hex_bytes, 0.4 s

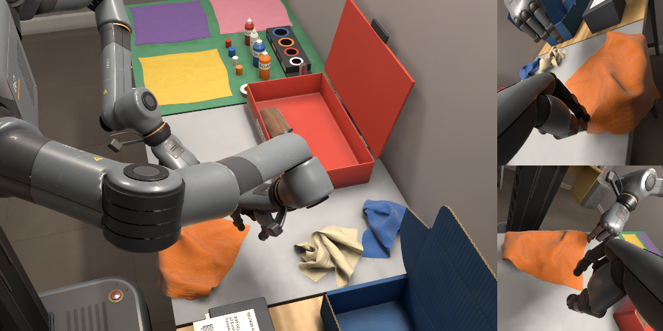R 14 863 656, 0 100 0, -78 0 63, 18, tips 17 23 123, 26 70 125, 6 44 75, -13 40 67. L -152 920 805, 0 100 0, -85 0 53, 0, tips 13 -40 124, 24 -48 124, 6 -45 63, -14 -43 56. Base. Camera 971, 0 72 69, 100 -1 0

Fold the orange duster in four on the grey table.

7D982E7DC8048048D9CEA8008008008008008008008008008008008006469297F77F58069A5FFF800800800800800800800800800800800800800800800
